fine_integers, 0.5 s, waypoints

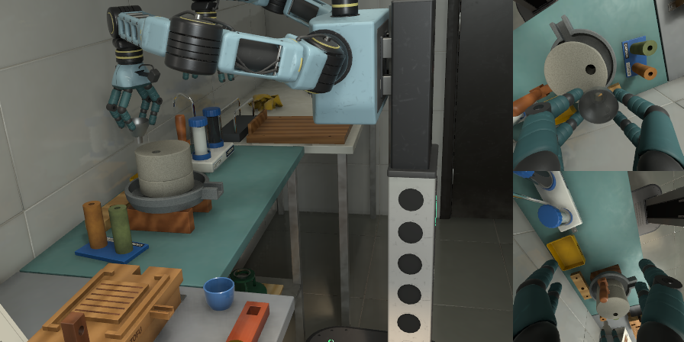R 428 -34 1107, 3 8 -100, -95 31 0, 110, tips 19 -63 131, 19 63 131, -19 63 131, -19 -63 131. L 493 250 1058, 5 -1 -100, 40 92 1, 39, tips 19 27 131, 19 -28 131, -19 -28 131, -19 28 131. Base. Camera -179 1368 1367, 31 -89 -33, -95 -31 -7
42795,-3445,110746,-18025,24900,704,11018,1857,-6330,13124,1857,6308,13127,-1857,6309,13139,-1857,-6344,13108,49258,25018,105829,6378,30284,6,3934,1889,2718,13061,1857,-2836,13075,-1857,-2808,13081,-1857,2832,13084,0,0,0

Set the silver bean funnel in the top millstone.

42849,-3432,110725,-18025,24902,684,11001,1857,-6326,13127,1857,6300,13134,-1857,6300,13146,-1857,-6336,13115,45187,25260,104929,6606,30683,94,2449,1879,2320,12985,1857,-2119,12924,-1857,-2030,12928,-1857,2117,12937,-6,8,-2
